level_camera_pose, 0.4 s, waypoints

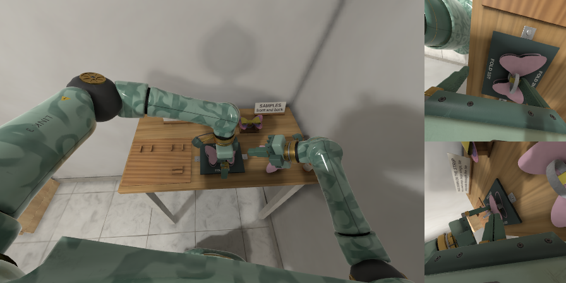R 143 486 317, -74 57 37, 51 82 -26, 0. L 38 517 296, 2 100 -9, -5 9 99, 110. Base. Head 7 53. Camera 559, 0 80 60, 100 0 0
R536622329426557537551582474000 L509629324502600491495509599110 B500500500 E500500

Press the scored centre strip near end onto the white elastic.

R536622329426557537551582474005 L509629323501600491495509599110 E499500
